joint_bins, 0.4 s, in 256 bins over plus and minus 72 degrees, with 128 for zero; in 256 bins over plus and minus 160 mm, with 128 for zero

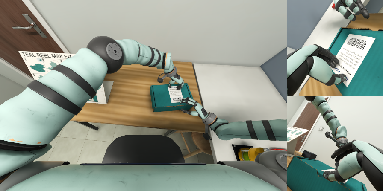R joints 44 85 -103 124 54 68 -22, 327 -207 111, 43 73 -53, 60 22 77, 35, tips 13 15 104, 18 63 105, 4 63 105. L joints 109 -1 -124 51 -11 41 89, 461 -190 92, 4 0 -100, 23 97 1, 29, tips 13 -19 104, 18 -61 105, 3 -59 105. Torso joints 251. Base. Head 0 53. Camera 122 -1 580, 50 0 -87, 0 -100 0

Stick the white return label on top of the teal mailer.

141 128 117 121 115 100 140 112 128 128 128 128 128 128 128 128 128 129 129 128 130 128 127 129 87 128 128 128 127 130 129 128 128 128 129 128 128 128 128 128
